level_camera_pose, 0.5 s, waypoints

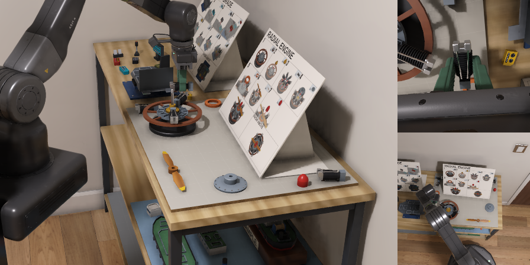R -42 748 1839, 0 100 0, -19 0 98, 25. Base. Camera 836, 1 44 90, 100 -1 0
R489687710500600500481500598025 B500500500

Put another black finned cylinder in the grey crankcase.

R491680704500600500429500570017
